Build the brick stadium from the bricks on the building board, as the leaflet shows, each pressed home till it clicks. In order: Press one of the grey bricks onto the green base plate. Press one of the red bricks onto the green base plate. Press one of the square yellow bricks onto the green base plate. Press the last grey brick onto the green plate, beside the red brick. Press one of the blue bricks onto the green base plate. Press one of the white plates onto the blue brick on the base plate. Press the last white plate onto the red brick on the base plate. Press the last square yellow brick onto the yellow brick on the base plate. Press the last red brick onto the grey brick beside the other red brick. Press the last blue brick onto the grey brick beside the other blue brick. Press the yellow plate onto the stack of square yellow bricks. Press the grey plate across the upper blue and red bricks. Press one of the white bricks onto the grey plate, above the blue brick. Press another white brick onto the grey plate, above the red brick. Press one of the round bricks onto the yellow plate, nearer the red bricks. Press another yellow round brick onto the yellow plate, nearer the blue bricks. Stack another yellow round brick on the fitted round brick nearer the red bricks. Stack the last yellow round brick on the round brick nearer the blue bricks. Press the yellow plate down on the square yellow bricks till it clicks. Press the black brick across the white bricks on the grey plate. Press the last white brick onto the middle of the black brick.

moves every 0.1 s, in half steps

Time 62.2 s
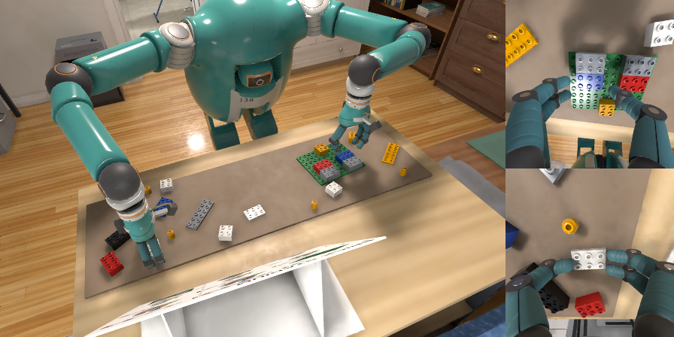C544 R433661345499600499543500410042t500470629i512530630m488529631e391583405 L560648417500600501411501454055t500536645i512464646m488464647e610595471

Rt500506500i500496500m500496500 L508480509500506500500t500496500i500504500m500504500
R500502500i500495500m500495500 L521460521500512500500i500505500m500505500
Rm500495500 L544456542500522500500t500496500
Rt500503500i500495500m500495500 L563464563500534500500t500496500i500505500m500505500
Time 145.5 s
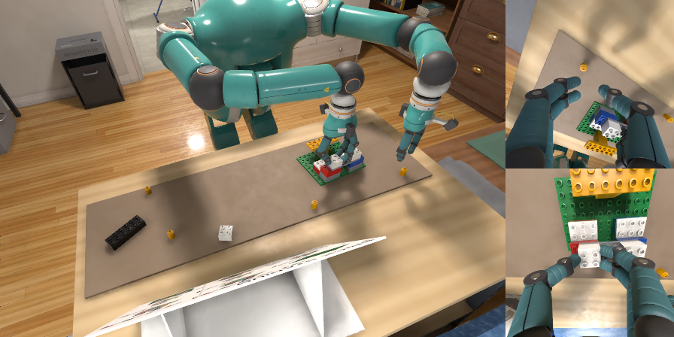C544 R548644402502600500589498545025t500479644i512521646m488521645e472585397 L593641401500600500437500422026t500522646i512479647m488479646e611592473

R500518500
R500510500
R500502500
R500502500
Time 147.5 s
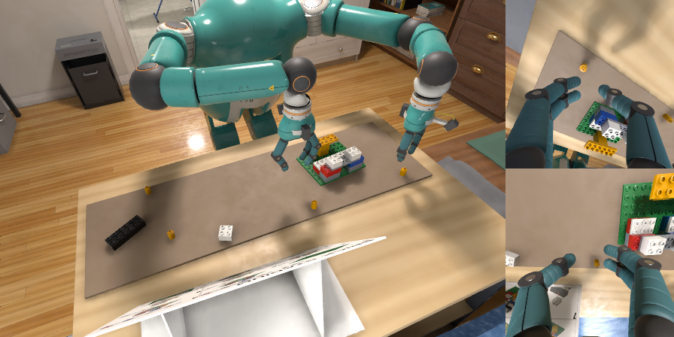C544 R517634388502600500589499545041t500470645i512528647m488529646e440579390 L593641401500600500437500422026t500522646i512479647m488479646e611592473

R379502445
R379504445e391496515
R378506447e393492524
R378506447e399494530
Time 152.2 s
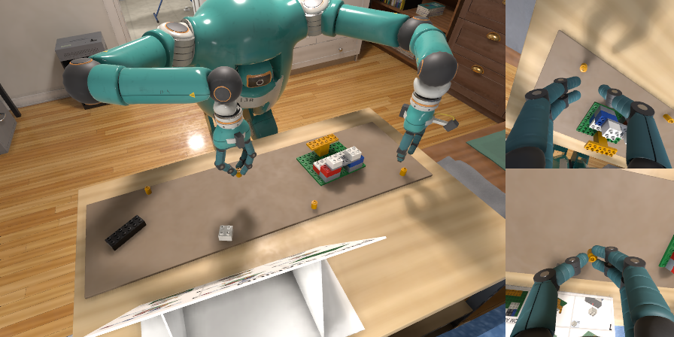C544 R486636388502600500584498555004t500489645i512511646m488511647e410577395 L593641401500600500437500422026t500522646i512479647m488479646e611592473

R604492577502494499500
R604498577501494498500
R604500577501494498500e611500485
R602502577502494499500e612496494
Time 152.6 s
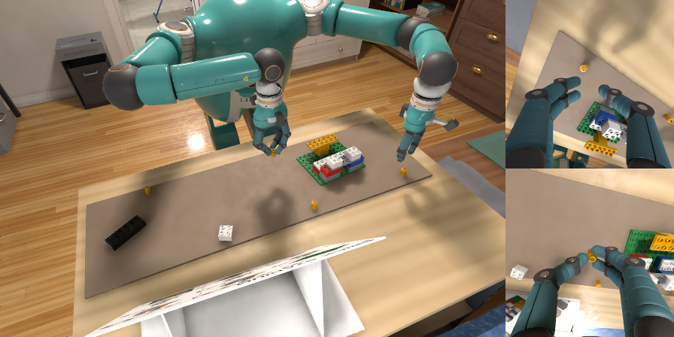C544 R509635405503600501581497558004t500489645i512511646m488511647e433578390 L593641401500600500437500422026t500522646i512479647m488479646e611591473

R601504574502494499500
R596508571501494498500
R582512560
R563516546501496498500
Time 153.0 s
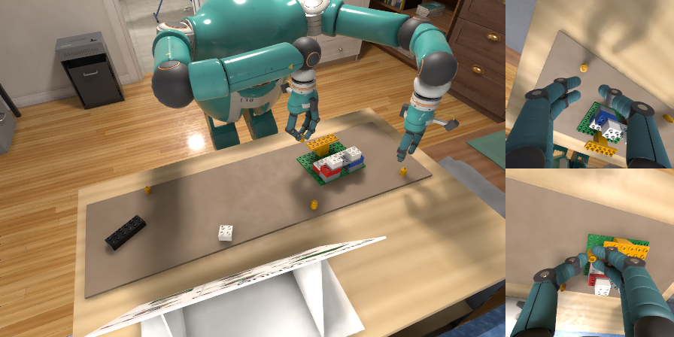C544 R529636420503600502579497561004t500489645i512511646m488511647e457579392 L593641401500600500437500422026t500522646i512479647m488479646e611592473

R536522527
R514526510
R504518501
R500506500501500498500
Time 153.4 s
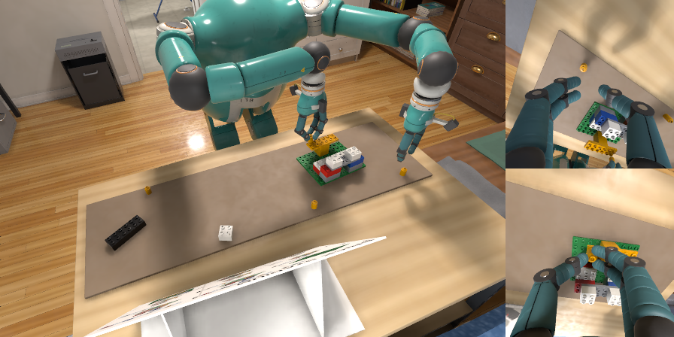C544 R534641424503600502578496562004t500489645i512511646m488511647e462582393 L593641401500600500437500422026t500522646i512479647m488479646e611592473

hold
hold
hold
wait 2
R501504498499500504500
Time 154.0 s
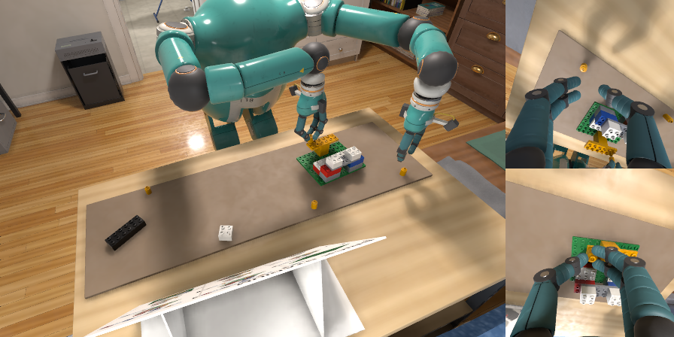C544 R534641424504600502578495562004t500489645i512511646m488511647e462582393 L593641401500600500437500422026t500522646i512479647m488479646e611592473

R502508499498500506500
R502508499
R501506498499494502500
R501504498500468500500
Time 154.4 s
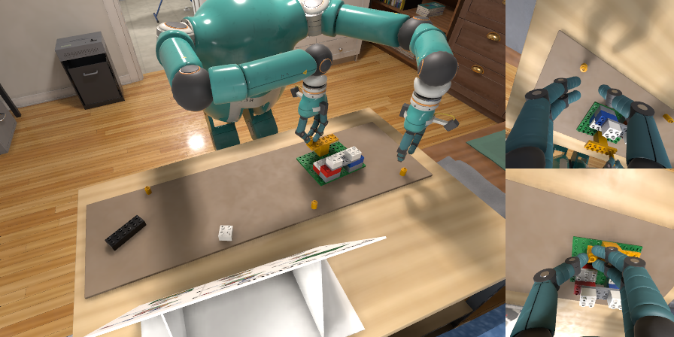C544 R534642424501600502577498564004t500490645i512511646m488511647e464583394 L593641401500600500437500422026t500522646i512479647m488479646e611592473

R502504499500442500500e504500501
R502504499500430500500
R502504501500436500500
R500504500500486500500
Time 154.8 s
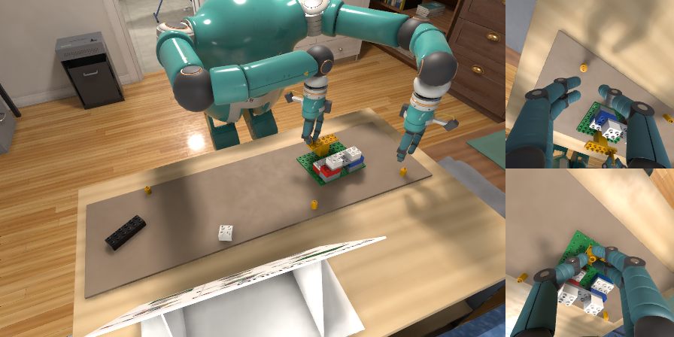C544 R534643424500600502541498591004t500490645i512511646m488511647e464584394 L593641401500600500437500422026t500522646i512479647m488479646e611592473

R500502500500542500500
R498504499500570500500
R498504501500576500500e496494499
R498504501500576500500
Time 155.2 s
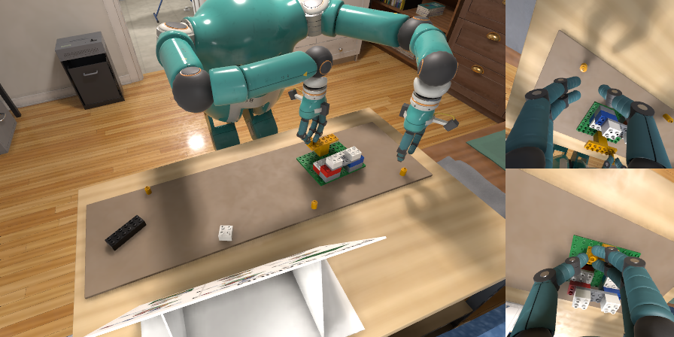C544 R534643424501600502574498567004t500489645i512511646m488511647e464583394 L593641401500600500437500422026t500522646i512479647m488479646e611592473

R498504499500566500500
R500504500500514500500
R501504498499462502500
R501502498499462502500
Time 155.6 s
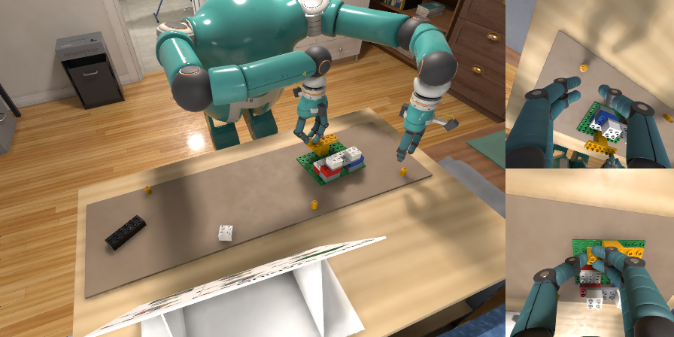C544 R534643424501600502582498557004t500489645i512511646m488511646e464583394 L593641401500600500437500422026t500522646i512479647m488479646e611592473

R501500498500484500500
Rt500508497i500492497m500493497
hold
hold
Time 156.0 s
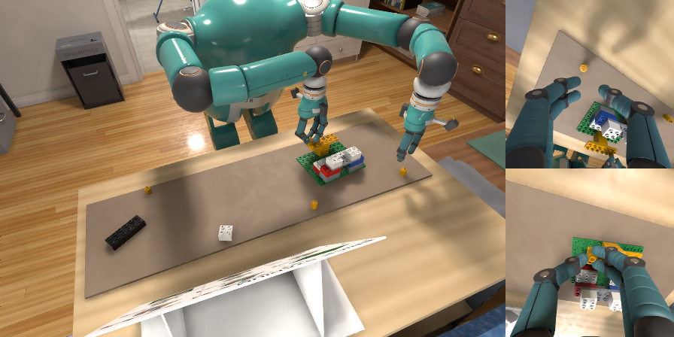C544 R534643424501600502578498562004t500489645i512511646m488510646e464584394 L593641401500600500437500422026t500522646i512479647m488479646e611592473

Rt500504499i500496499m500496499
Rt500501500i500500501m500500501
Rt500499500i500502500m500502500
Rt500497500i500503500m500503500
Rt500496499i500504499m500504499
Rt500491500i500508500m500509500
Ri500509500m500509500
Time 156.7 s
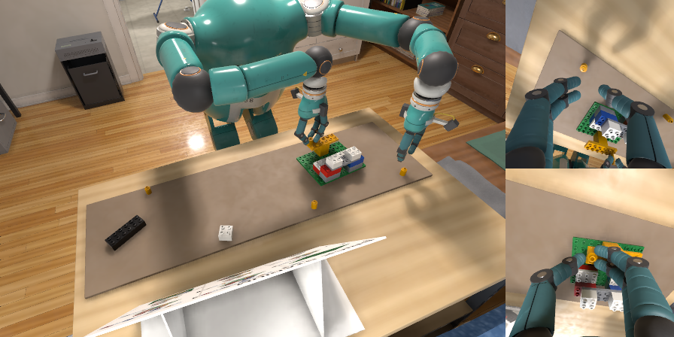C544 R534643423501600502578498562014t500484645i512516646m488515646e464584394 L593641401500600500437500422026t500522646i512479647m488479646e611592473

Ri500506500m500506500
Rt500497500
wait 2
Ri500499500
R500490500 L490494497
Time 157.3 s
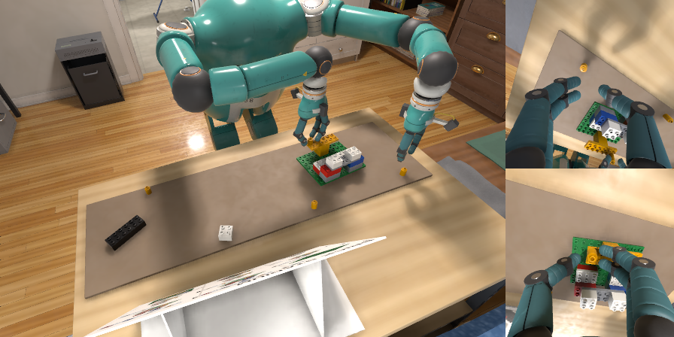C544 R534643424501600502578498562026t500478645i512521647m488521647e464584394 L593641401500600500437500422026t500522646i512479647m488479646e611592473

R500468500e499476502 L472482488
R487460496e486472498 L443476475
R461466490500502500500e461480490 L413480461
R430480481e432488484 L391488453
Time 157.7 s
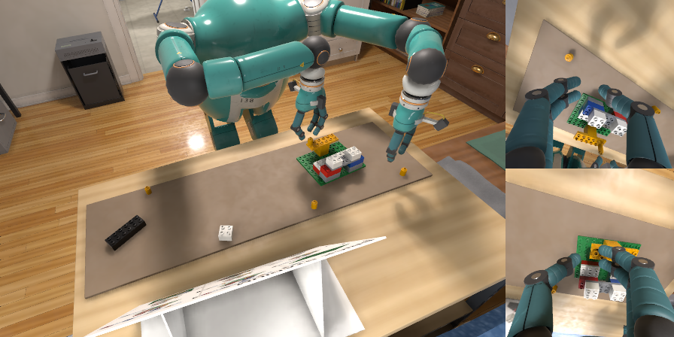C544 R530636423501600502579498562026t500478645i512521647m488521647e460579393 L582637396500600500437500422026t500522646i512479647m488479646e606590465

R404486473500504500500e403486483 L382492448
R386490470500506500500 L380500447
R380492468499506502500 L378506447
R380498468499504502500 L381516450
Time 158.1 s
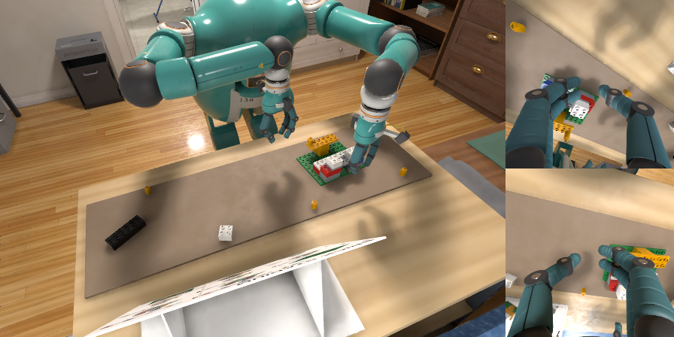C544 R507634416501600501581498559026t500478645i512521647m488521647e435577390 L556637385500600500437500422026t500522646i512479647m488479646e588590451

R381500466499504502500 L386522449
R380502468501506502500 L399532455500500500500
R380502468501506502500e367484548 L419542465
R381504466499506502500e368478563 L448544478
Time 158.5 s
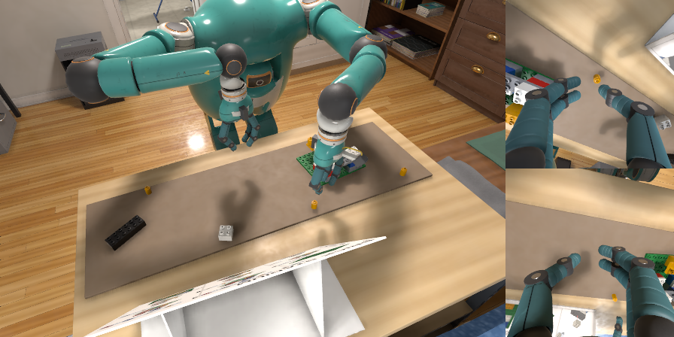C544 R481634409501600501583499556026t500478645i512521647m488521647e406575397 L534643375500600501437501422026t500522646i512479647m488479646e567591441

R380504468500506500500 L478540489
R380506468500506500500 L495526496
R381510466499506502500 L500514500
R381512466499504502500
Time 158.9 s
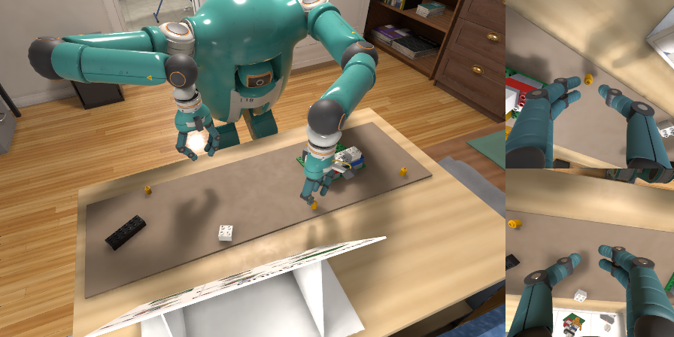C544 R455636401501600501585499552026t500478645i512521647m488521647e381571416 L531649374500600500437500422026t500522646i512479647m488479646e564594440

R381514466499504502500
R383518467498506501500
R386524468498506501500
R400530472499504502500
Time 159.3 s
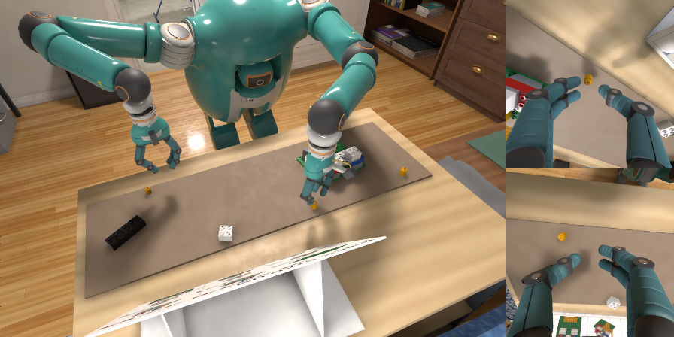C544 R429640394501600500587499549026t500478645i512521647m488521647e369564436 L531649374500600500437500422026t500522646i512479647m488479646e564594440

R421534478500504500500e487492538
R448536484
R473534492
R490524497
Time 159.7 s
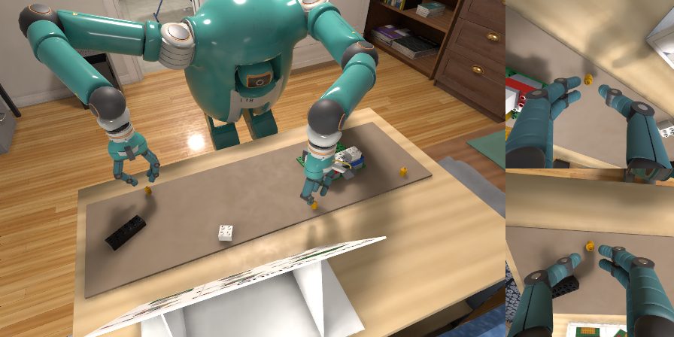C544 R417648391501600501588499547026t500478645i512521647m488521647e367563441 L531649374500600500437500422026t500522646i512479647m488479646e564594440

R500510500
hold
hold
hold
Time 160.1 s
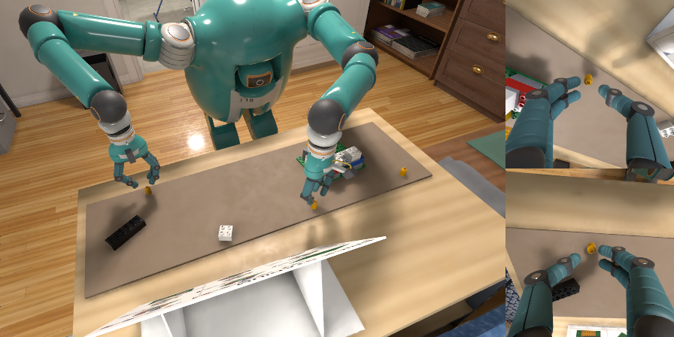C544 R417649391501600500588499547026t500478645i512521647m488521647e367563441 L531649374500600500437500422026t500522646i512479647m488479646e564594440

L501516498
L501530498
L501534498
L500526500
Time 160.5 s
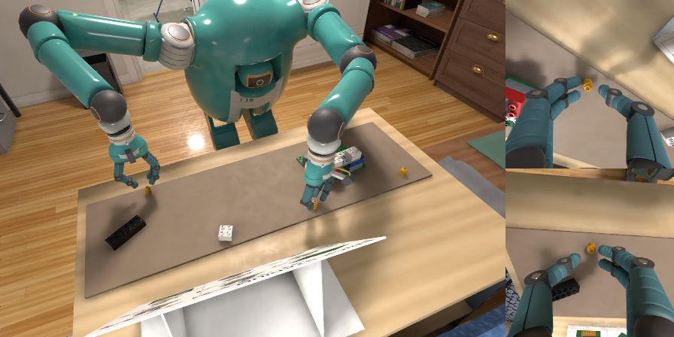C544 R417649391501600500588499547026t500478645i512521647m488521647e367563441 L531655373500600500437500422026t500522646i512479647m488479646e564596440

L500516500
hold
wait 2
L500500500t500495500i500506500m500504500
L500502500
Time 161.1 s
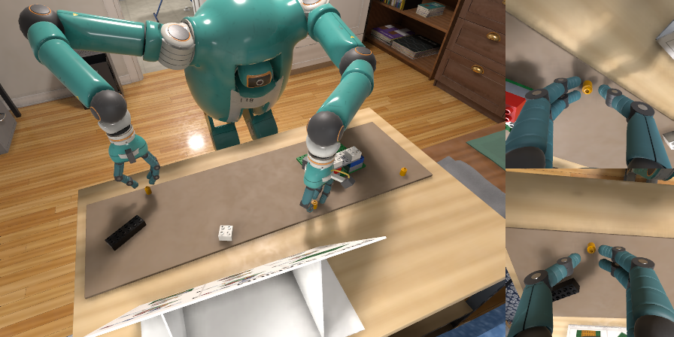C544 R417649391501600500588499547026t500478645i512521647m488521647e367563441 L531656373500600500437500422026t500522646i512479647m488479646e563598440

Lt500495500i500506500m500504501
Lt500495500i500506500m500504501
Lt500495500i500506500m500505500
Lt500495500i500506500m500506500
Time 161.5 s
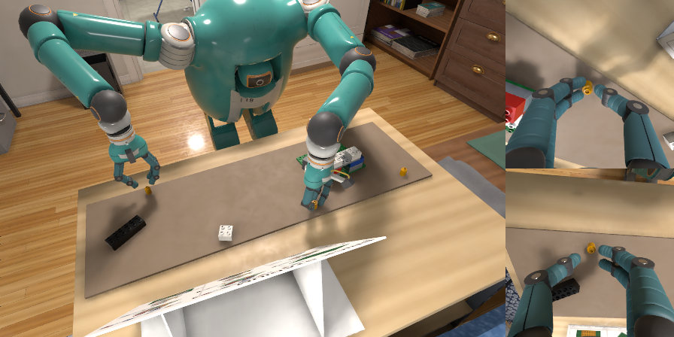C544 R417649391501600500588499547026t500478645i512521647m488521647e367563441 L531657373500600500437500422012t500514646i512487647m488485647e563598440

Lt500495500i500506500m500506500
L500496500t500499500i500506500m500501500
L499478502t500497499i500503499m500503499
L502454507t500493497i500504497m500506497
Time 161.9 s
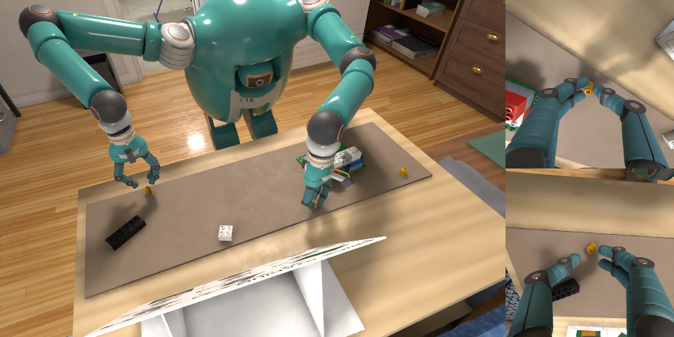C544 R417649391501600500588499547026t500478645i512521647m488521647e367563441 L531655373500600500437500422008t500513646i512491648m488487648e564597440

L509434526t500490495i500505496m500508496
L519426548502498501500t500492496i500503498m500506497
R500500500 L528432573502496499500t500492497i500504499m500508498
L533446593502494499500t500492497i500505499m500509497
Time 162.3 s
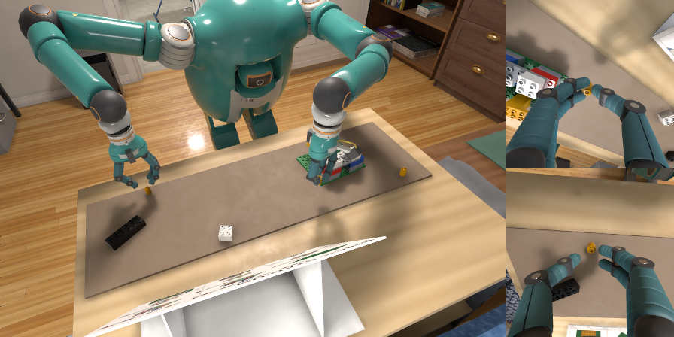C544 R417649391501600500588499547026t500478645i512521647m488521647e367563441 L535640383501600500438500421005t500511645i512492646m488487647e576591444

L537462607502494499500t500491497i500506498m500510497e599470553
L539472612502494499500t500490496m500510496e595470560
L541484615504494499500
L539496614504494499500
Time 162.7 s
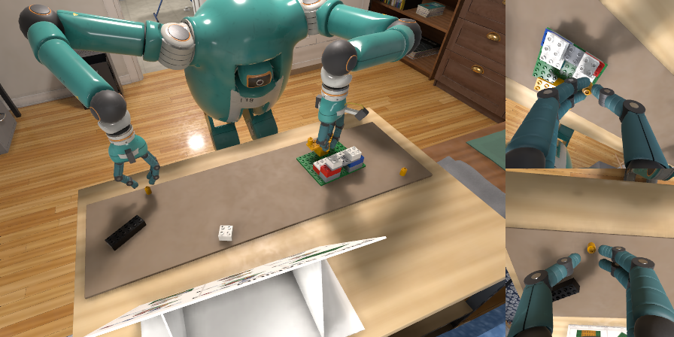C544 R417649391501600500588499547026t500478645i512521647m488521647e367563441 L542634404502600500441501419004t500511645i512492646m488487647e596586456

L536506609504494499500
L535512598502494499500
L529522578
L519530556504498501500
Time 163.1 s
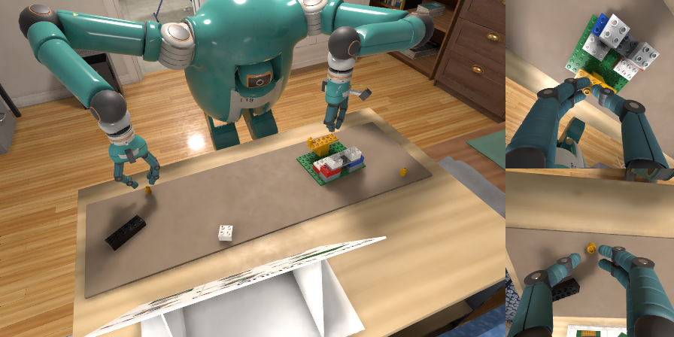C544 R417649391501600500588499547026t500478645i512521647m488521647e367563441 L550636428503600501445502417004t500511645i512493646m488487647e609587470

L510534530504498501500
L503530509
L501518502
hold
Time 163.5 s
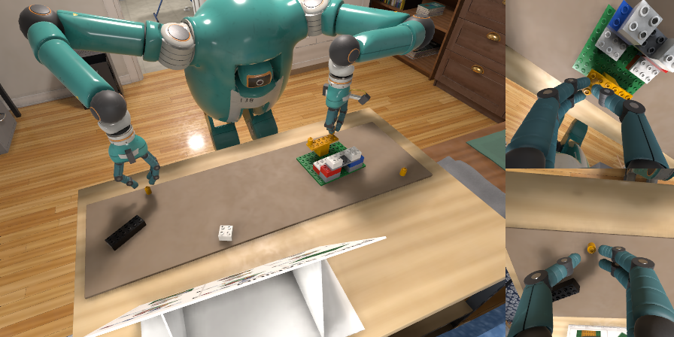C544 R417649390501600500588499547026t500478645i512521647m488521647e367563441 L552641432502600503445503416004t500511645i512493646m488487647e611590473

L500500500
hold
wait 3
L501504498502500501500
L501508498504500501500
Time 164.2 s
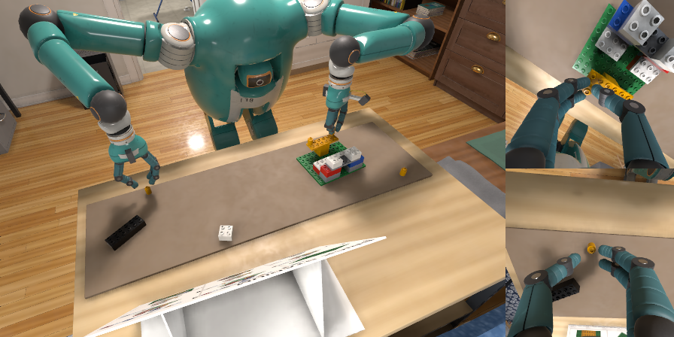C544 R417649391501600500588499547026t500478645i512521647m488521647e367563441 L552642432502600503445504416004t500511645i512493646m488487647e611591472

L501508498
L501506498500494500500i500505498m500511495
L502504501500468500500
L502504501500442500500
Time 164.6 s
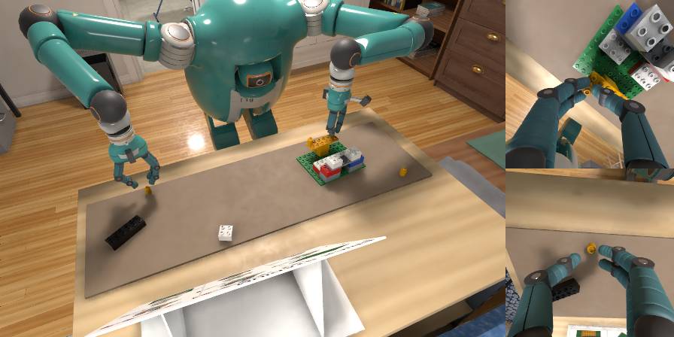C544 R417649391501600500588499547026t500478645i512521647m488521647e367563441 L552643432501600505459505409004t500511645i512493646m488487647e611591472

L502504499500428500500
L502502501500436500500e503494505
L500504500500488500500
L498504499500544500500
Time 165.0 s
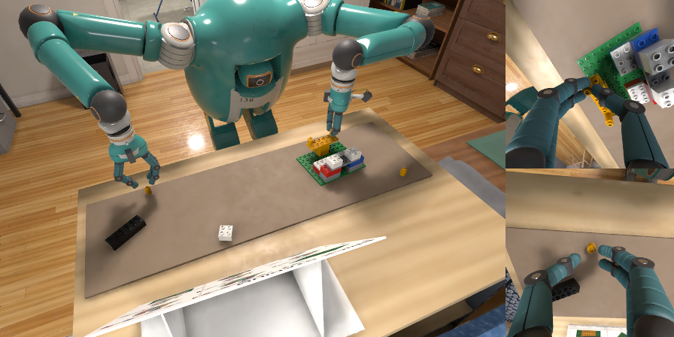C544 R417649391501600500588499547026t500478645i512521647m488521647e367563441 L552644432500600505482505402004t500511645i512493646m488487647e612591473

L498504499500570500500
L498504499500576500500
L498504501500576500500
L498504501500564500500
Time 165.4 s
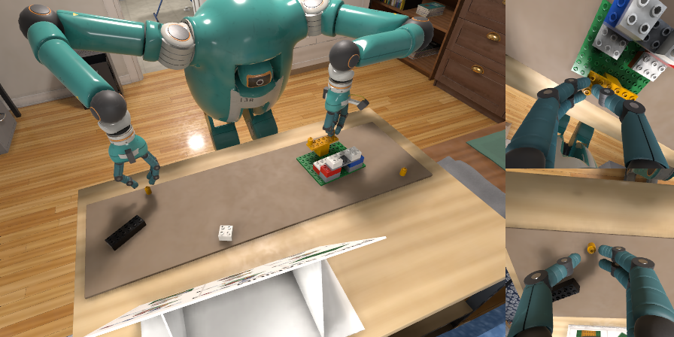C544 R417649391501600500588499547026t500478645i512521647m488521647e367563441 L552644432502600504434505425004t500511645i512493646m488488647e611592472

L500502500500512500500
L501502498500462500500
L501502498500460500500
L500500500
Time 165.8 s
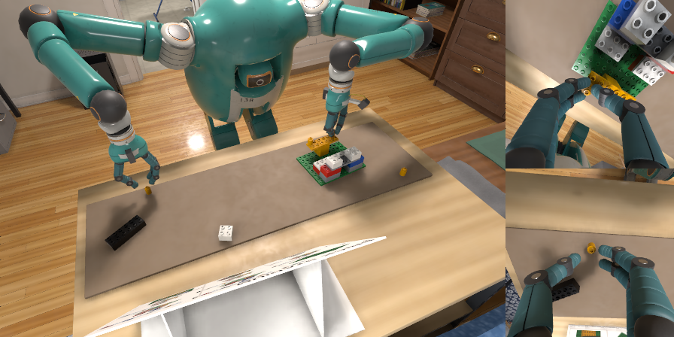C544 R417649391501600500588499547026t500478645i512521647m488521647e367563441 L552644432502600505445505417004t500510645i512493646m488487647e611592472

L500500500
Li500503499m500512496
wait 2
R500516500 Lt500495498i500502499m500506498
R499530502499502502500 Lt500501500i500501500m500500499
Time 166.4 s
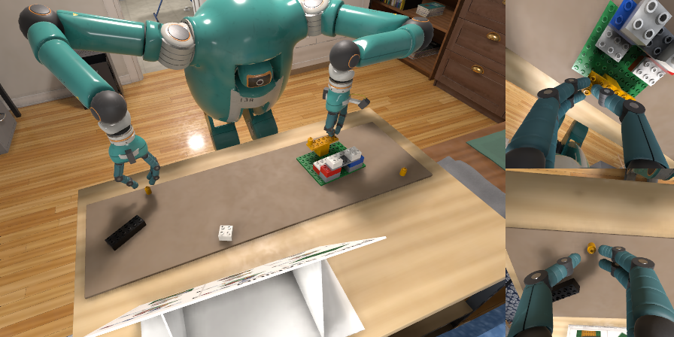C544 R417650391501600500588499547026t500478645i512521647m488521647e367563440 L552644432502600505445505416004t500510645i512493646m488487647e611592472

R499532502 Lt500502500i500499500m500498500
R500526500 L500498500t500503500i500497500m500497500
L500482500t500504500i500496500m500496500
R500504500 L500466500t500508500i500488500m500493500e497472497
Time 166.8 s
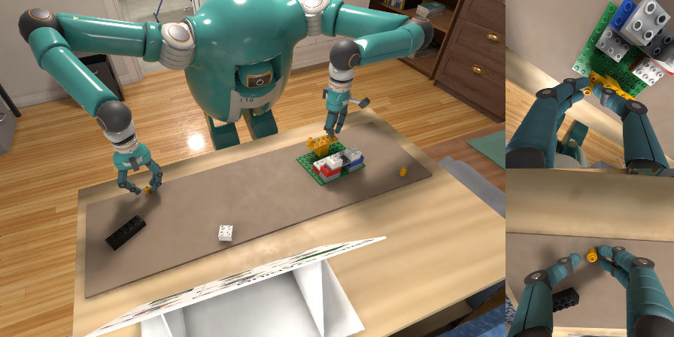C544 R417656391500600500589500547026t500478645i512521647m488521647e368564438 L552643432502600505445505416010t500514645i512491646m488484647e611591472

L500464500t500508500i500487500m500493499e497474497
L500472500i500490500m500497500
L500486500i500495500
L500496500i500499500
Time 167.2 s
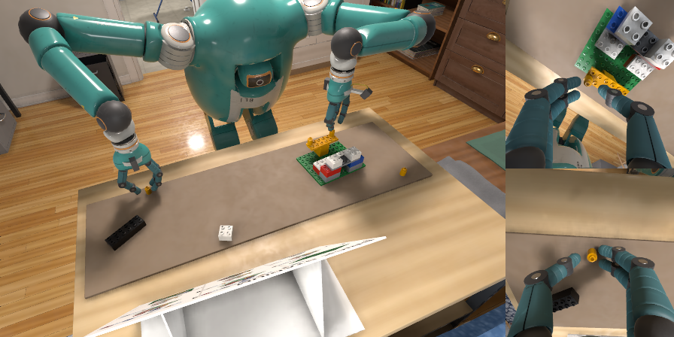C544 R417656391500600500589500546026t500478645i512521647m488521647e368564438 L552637432502600504445505416026t500521645i512479646m488478647e611587472

Lt500501500
hold
Rt500504500i500496500m500496500 L502498499
R500502500i500495500m500495500 L520490487
Rt500504500 L542480473500502500500
R500502500t500504500i500495500m500495500 L570484454498504501500
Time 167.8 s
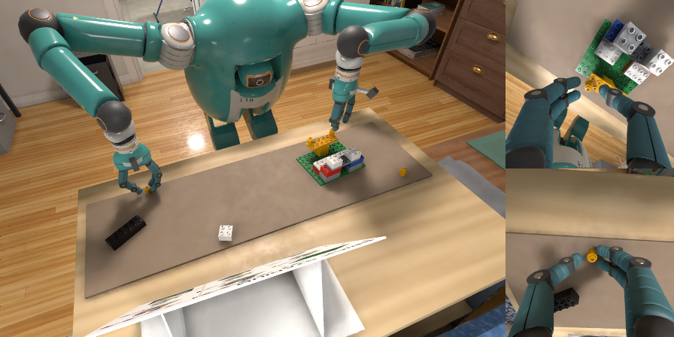C544 R417656391500600500589500546019t500481645i512517647m488518647e368564438 L555635430502600505445505417027t500522645i512479646m488479647e612586473

Rt500504500i500495500m500495500 L594492438496506501500
Rt500504500i500495500m500495500 L609504428496508501500
Rt500504500i500495500m500495500 L612512425496508501500
Rt500504500i500495500m500495500 L612524427496506501500
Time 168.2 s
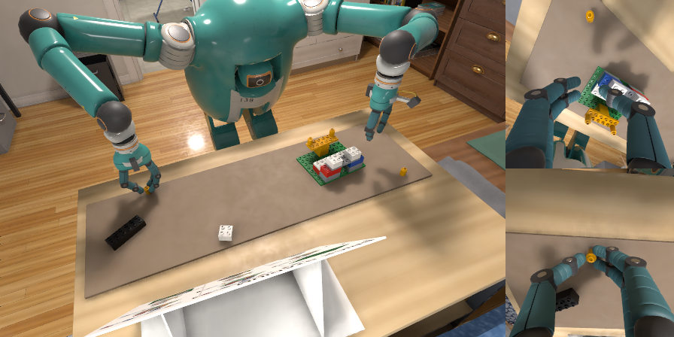C544 R417656391500600500589500546009t500486645i512512647m488512647e368564438 L578635414501600502441502420027t500522645i512479646m488479647e614587477

R500496500t500499500i500495500m500495500 L604534431496506499500
R504476501t500502499i500498499m500498499 L584548442496506499500
R511452503t500507497i500496498m500496498 L563556458
R540436512500498500500t500512495i500495497m500495497 L534554477498502499500
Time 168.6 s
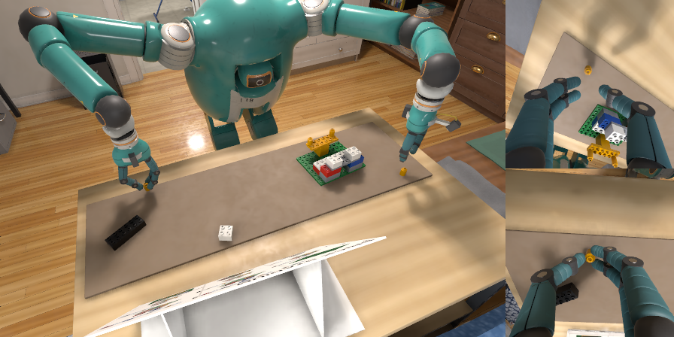C544 R418651391500600500589500546007t500486645i512510647m488510647e368563440 L597644402500600500438501422027t500522645i512479646m488479647e612591474

R575434522501496498500 L511542491
R602444529501494498500i500494497m500493497 L501524496
R616454531502494501500t500508497i500493497m500492497
R624466533502494499500 L500500500
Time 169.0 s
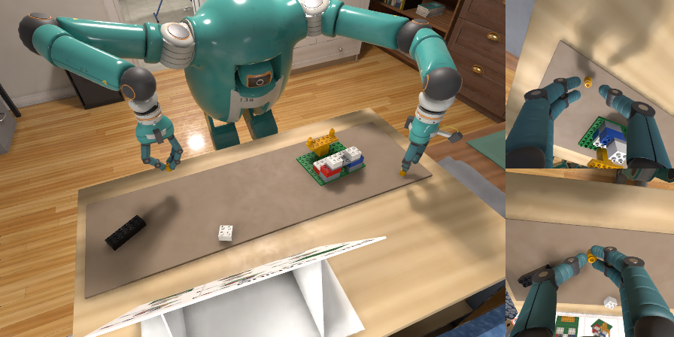C544 R438638397500600500587500550005t500488644i512509646m488511647e372566430 L599649400500600500437500422027t500522645i512479646m488479647e612594474

R628474534501494498500
R629478537501494498500e589526393
R629482537502494499500
R629484535502494499500
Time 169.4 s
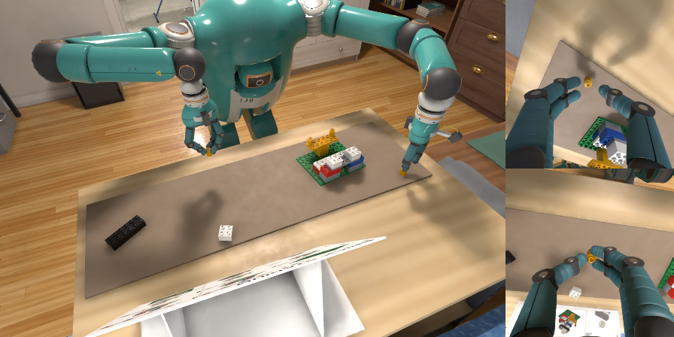C544 R466633405501600500584499554005t500488645i512509646m488510646e390572407 L599649401501600500437500422027t500522645i512479646m488479647e612594474

R629488535501494498500
R629492535501494498500e639510435
R629494537501494498500e640504452
R629496537501494496500e641504469
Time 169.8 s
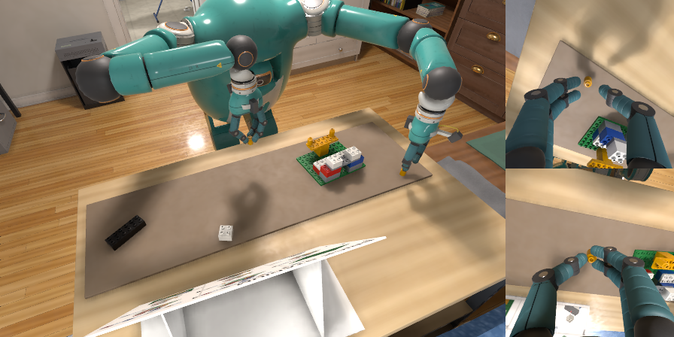C544 R494630413502600501582498557005t500488645i512509646m488510646e420575393 L598649400501600500437500422027t500522645i512479646m488479647e612594474

R629500535501494496500e639506483
R628502534501494498500e637504497
R621504534501494498500e629504509
R604510529501494496500
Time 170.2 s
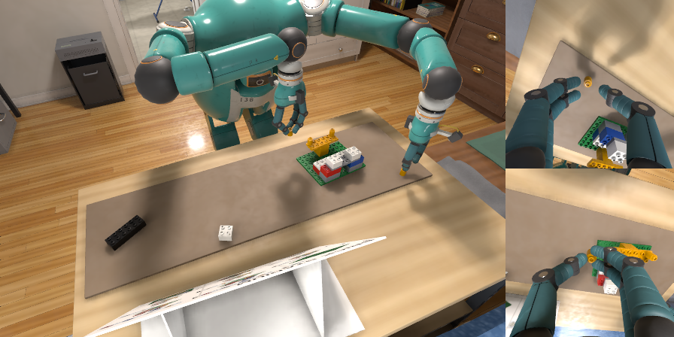C544 R522631420502600502579497561005t500488645i512509646m488510646e450576391 L599649400501600500437500422027t500522645i512479646m488479647e612593474

R581516522501494496500
R548524512
R522526504
R504518499
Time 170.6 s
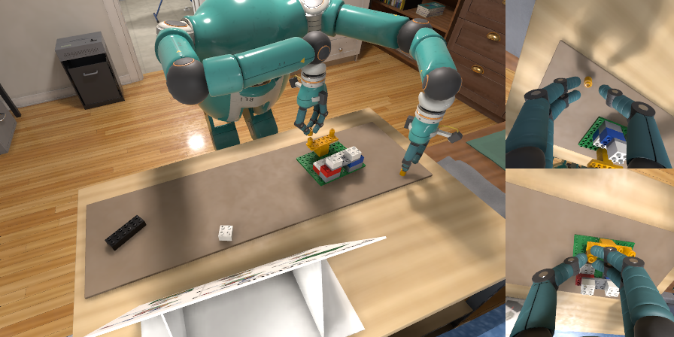C544 R534635424503600502578496563005t500488645i512509646m488510646e462579394 L599649401500600500437500422027t500522645i512479646m488479647e612594474

hold
hold
R500500500
hold
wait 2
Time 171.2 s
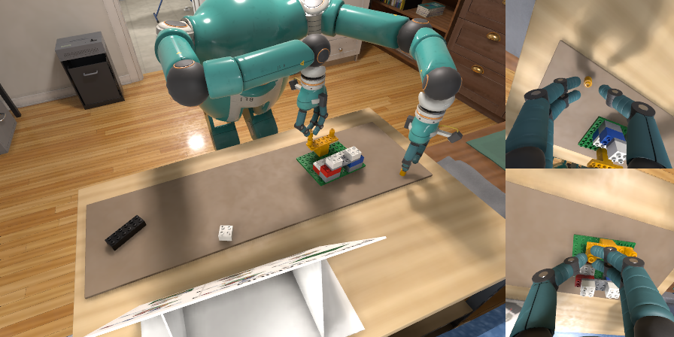C544 R534636424504600502578496563005t500488645i512509646m488510646e462580393 L598649401500600500437500422027t500522645i512479646m488479647e612594474

R502502501493500508500
R504504501490500514500
R506504502493500510500
R502504501
